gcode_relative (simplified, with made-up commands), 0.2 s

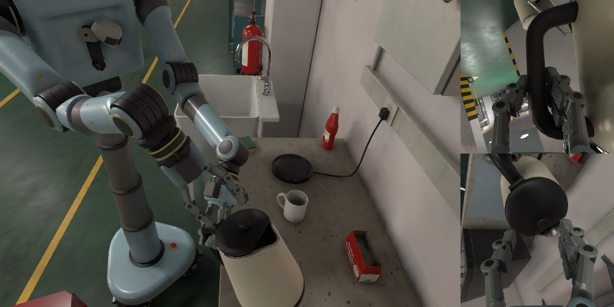R 738 -80 468, 47 30 -83, 18 89 43, 57. L 683 -77 293, 39 -71 -59, 91 18 38, 20. Camera 1010 -324 894, -56 54 -63, 69 72 0

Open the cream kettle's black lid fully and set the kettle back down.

T1 G91 G1 X2.5 Y4.3 Z0.2 A0.6 B-0.7 C-0.2 S56.9
T2 G91 G1 X-0.7 Y-3.6 Z0.1 A0.2 B-0.4 C-0.7 S0.0
